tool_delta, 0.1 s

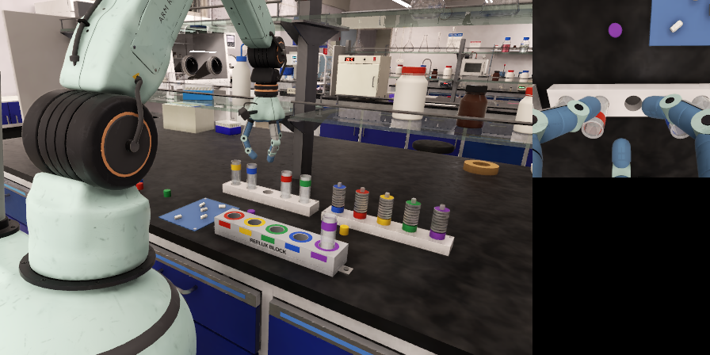R 3 234 911, 1 100 -1, -42 1 91, 42, tips 0 -29 147, 25 15 147, -25 15 146. Base. Camera 1205, 1 31 95, 100 -2 0

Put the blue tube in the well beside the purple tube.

R499550508499500500499t500500500i500500500m500500500
